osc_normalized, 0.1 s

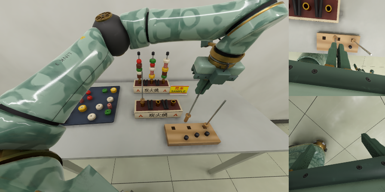R 368 -434 597, 0 0 -100, 0 -100 0, 110. L 525 1 1056, 18 8 -98, 40 -92 0, 5. Base. Head 30 42. Camera 183 41 1277, 64 37 -67, 50 -87 0

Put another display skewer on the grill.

[0.000, 0.000, 0.000, 0.000, 0.000, 0.000, -1.00, 0.019, 0.132, 0.046, 0.002, 0.016, 0.033, 1.00, 0.000, 0.000, 0.000, 0.000, 0.000]
